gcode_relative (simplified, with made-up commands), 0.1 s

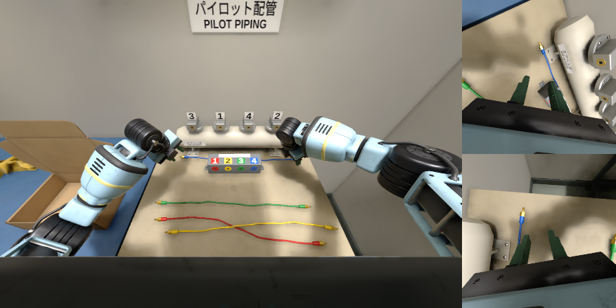R 591 -291 83, 14 -42 -90, -94 -33 0, 36. L 558 221 152, 47 -9 -88, 64 -65 41, 38. Base. Head 0 47. Camera 132 0 611, 68 0 -73, 0 -100 0

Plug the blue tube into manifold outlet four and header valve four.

T1 G91 G1 X1.4 Y-0.3 Z-1.0
T2 G91 G1 X6.1 Y4.2 Z-7.9 A0.8 B2.3 C2.7 S35.5
